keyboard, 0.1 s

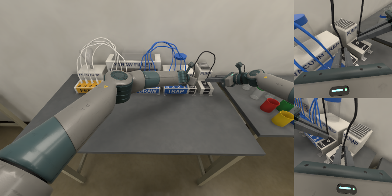R 430 478 691, -53 51 68, 79 0 62, 12. L 313 478 694, 56 50 66, 77 -1 -64, 12. Base. Camera 569, 0 69 73, 100 0 0

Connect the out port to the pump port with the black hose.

R> f4 x12 L> f5 x12
